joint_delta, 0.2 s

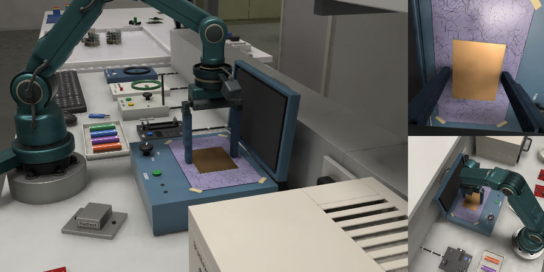R joints -34 33 88 1 60 -102, 287 145 823, -1 1 -100, -71 -71 0, 80. Camera 636 -537 1181, -44 81 -39, 88 47 0

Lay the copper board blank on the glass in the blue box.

R501497496501508499501
